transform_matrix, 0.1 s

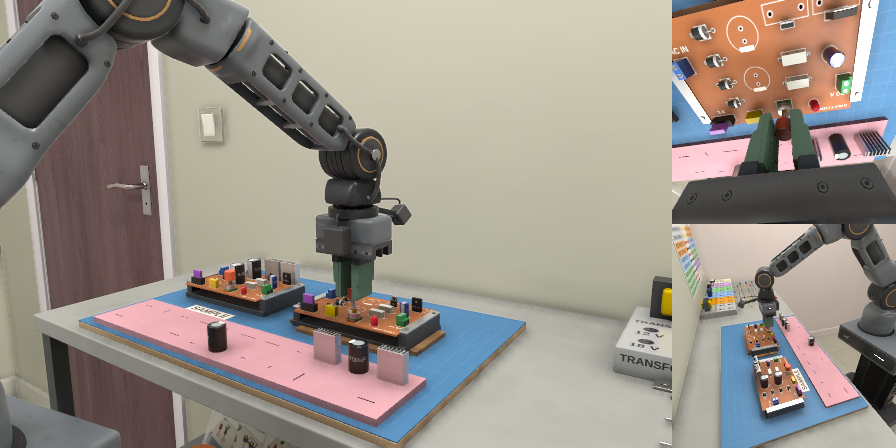R 517 -194 90, 0 0 -100, -18 -98 0, 16. Base. Camera -141 -496 306, 88 44 -17, 44 -90 -1
matrix: 0.984 -0.177 0.001 0.517 -0.177 -0.984 0.000 -0.194 0.001 0.000 -1.000 0.090; gripper: 0.016
base: 0.000 0.000 0.000

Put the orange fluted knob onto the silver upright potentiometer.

matrix: 0.984 -0.177 0.000 0.517 -0.177 -0.984 0.000 -0.195 0.000 0.000 -1.000 0.087; gripper: 0.000
